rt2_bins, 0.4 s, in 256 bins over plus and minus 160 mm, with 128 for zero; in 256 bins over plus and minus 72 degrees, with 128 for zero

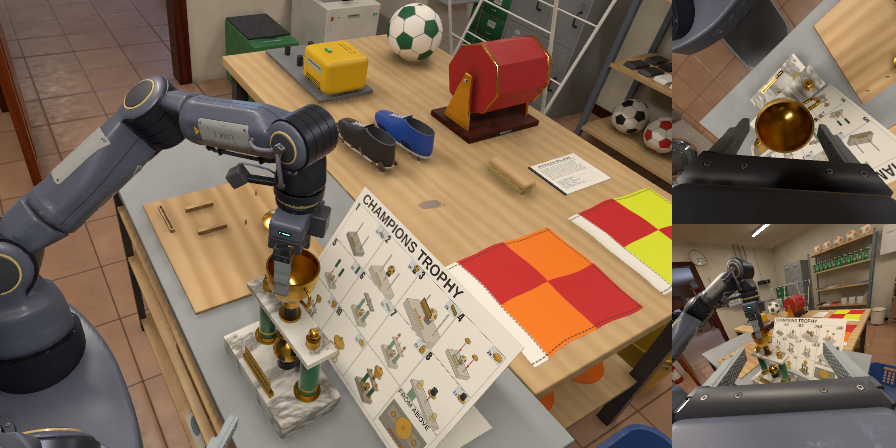R 284 -344 357, 75 66 -7, 65 -75 -12, 110. L 445 -54 293, -1 0 -100, 71 71 -1, 97. Base. Camera 155 -562 876, 44 62 -65, 86 -50 10

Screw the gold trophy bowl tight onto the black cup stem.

0 128 128 128 128 128 128 0 128 128 132 128 128 218 29 128 128 128
